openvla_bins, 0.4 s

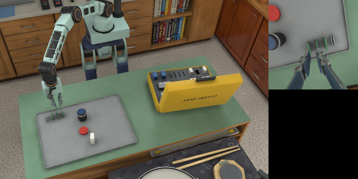R -428 87 1684, -1 67 74, -95 24 -23, 18. Base. Camera 2294, 2 -67 -74

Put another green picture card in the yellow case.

118 139 134 129 127 128 33 128 128 128
